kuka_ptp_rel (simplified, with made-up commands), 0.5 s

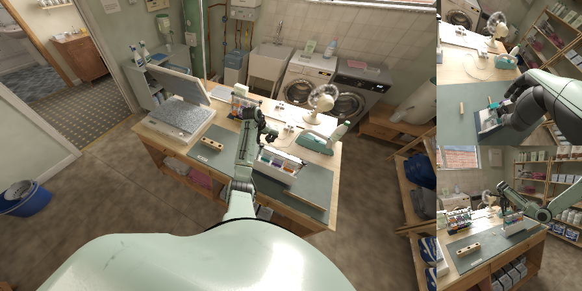R joints -20 35 84 -33 -99 53, 728 126 275, 0 0 -100, 72 -70 0, 39, tips 15 27 148, 32 84 150, 8 86 150, -13 49 72. Torso joints 830. Base. Camera 95 40 944, 54 33 -78, 53 -85 0

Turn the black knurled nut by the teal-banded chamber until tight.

PTP_REL {A1 0.80, A2 10.58, A3 -12.03, A4 0.41, A5 1.63, A6 0.22}
GRIP(47.2)
SET_thumb({thumb_x 1.3, thumb_y -0.4, thumb_z -0.7})
SET_index({index_x -0.5, index_y 1.0, index_z 0.1})
SET_ring({ring_x 0.0, ring_y 0.0, ring_z 4.2})
